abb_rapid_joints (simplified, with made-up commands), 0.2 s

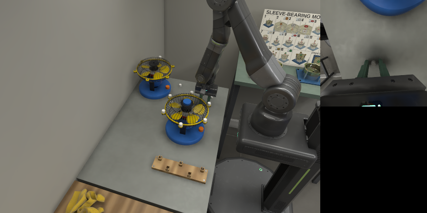R joints 16 49 118 -1 13 74, 358 -154 15, 0 0 -100, 100 0 0, 28. Torso joints 482. Base. Camera 287 779 862, 24 -68 -69, -95 -31 -2
MoveAbsJ [16.0,49.3,117.5,-0.5,13.1,74.5], v10, fine, tool0;
g_MoveTo 27.8;
Set_torso [481.8];
Set_base [0.0,0.0,0.0];

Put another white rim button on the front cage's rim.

MoveAbsJ [15.9,49.4,117.6,-0.5,12.9,74.5], v10, fine, tool0;
g_MoveTo 1.0;
Set_base [-0.1,0.0,0.0];
